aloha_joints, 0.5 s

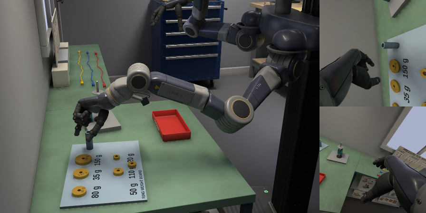R joints 40 98 -35 106 72 -107 58, 458 -136 313, 20 23 -95, 98 2 21, 96, tips 15 -12 123, 21 106 124, 4 106 125, -13 107 122, -28 104 102. L joints 40 75 -47 51 53 -59 -59, 734 414 101, 43 47 -77, -74 67 -1, 22, tips 15 -21 125, 15 -74 126, 6 -44 74, -10 -41 66, -22 -39 60. Torso joints 442. Base. Camera 546 1345 583, -3 -92 -39, -100 4 0
[0.698, 1.312, -0.816, 0.896, 0.931, -1.027, -1.024, 0.23, 0.015, -0.021, 0.125, 0.015, -0.074, 0.126, 0.006, -0.044, 0.074, -0.010, -0.041, 0.066, -0.022, -0.039, 0.060, 0.692, 1.709, -0.604, 1.853, 1.264, -1.874, 1.009, 1.00, 0.015, -0.012, 0.123, 0.021, 0.106, 0.124, 0.004, 0.106, 0.125, -0.013, 0.107, 0.122, -0.028, 0.104, 0.102, 0.442, 0.000, 0.000, 0.000]

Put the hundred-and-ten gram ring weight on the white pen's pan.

[0.711, 1.270, -0.796, 0.734, 0.895, -0.892, -1.085, 0.39, 0.015, -0.011, 0.125, 0.015, -0.083, 0.125, 0.006, -0.044, 0.074, -0.010, -0.041, 0.066, -0.021, -0.039, 0.060, 0.693, 1.709, -0.604, 1.854, 1.264, -1.874, 1.009, 1.00, 0.015, -0.012, 0.123, 0.021, 0.106, 0.124, 0.004, 0.106, 0.125, -0.013, 0.107, 0.122, -0.028, 0.104, 0.102, 0.442, 0.000, 0.000, 0.000]
